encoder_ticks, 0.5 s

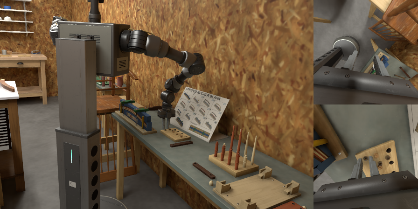R joints 69 45 -124 105 -45 -25 -80, 364 -334 43, 0 0 -100, 70 -71 0, 19. L joints 106 46 -117 121 -71 2 53, 447 315 307, 0 0 -100, 95 -32 0, 48. Torso joints 895. Base. Camera -1223 -903 667, 89 36 -27, 39 -92 5
2838,2562,636,3245,1535,1758,1134,19,3258,2573,716,3420,1236,2073,2654,48,895,0,0,2048

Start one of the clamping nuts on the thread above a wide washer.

2819,2558,636,3226,1558,1751,1115,19,3258,2573,716,3420,1236,2073,2654,48,895,0,0,2048
